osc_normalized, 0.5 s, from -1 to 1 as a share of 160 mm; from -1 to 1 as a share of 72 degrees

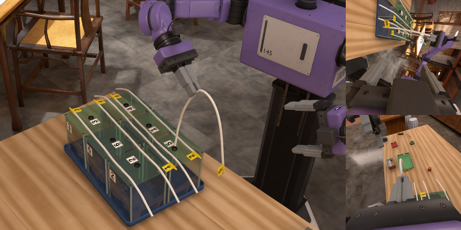R 616 3 359, 17 80 -58, 98 -21 0, 5. L 565 260 353, -4 -90 -44, -9 -44 89, 94. Camera 1385 564 966, -63 -51 -59, -66 75 5

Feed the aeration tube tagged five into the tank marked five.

[-0.004, 0.003, -0.031, 0.000, 0.000, 0.000, 0.88, 0.000, 0.000, 0.000, 0.000, 0.000, 0.000, -1.00]
